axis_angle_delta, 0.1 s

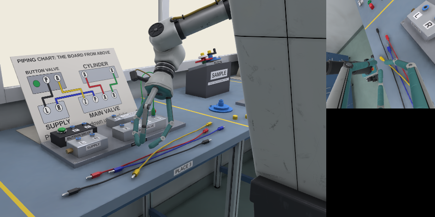R 507 -184 873, -30 59 -75, 42 -62 -66, 25, tips 0 -19 200, 17 9 200, -17 10 200. Base. Camera -70 268 1187, 71 -64 -29, -67 -75 1

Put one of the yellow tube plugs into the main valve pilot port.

position: -0.2 0.7 -0.8; rotation: 0.22 -0.10 -0.97 0.7; gripper: 2.6; thumb: 0.0 0.0 0.0; index: 0.0 0.0 0.0; middle: -0.1 0.1 0.0
base: 0.0 0.0 0.0
